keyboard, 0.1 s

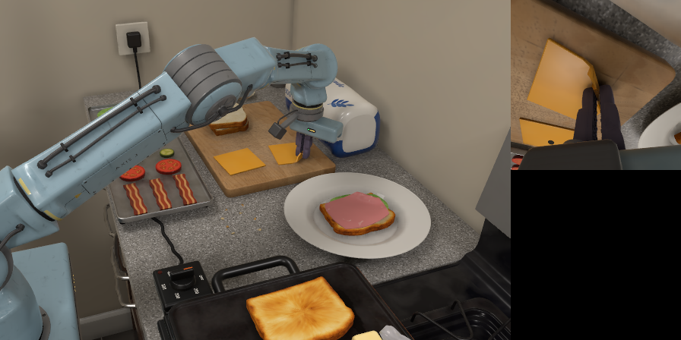R 107 593 1041, -4 100 4, 86 5 -50, 5. Base. Camera 626, 1 52 85, 100 -1 0

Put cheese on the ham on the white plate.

> r3
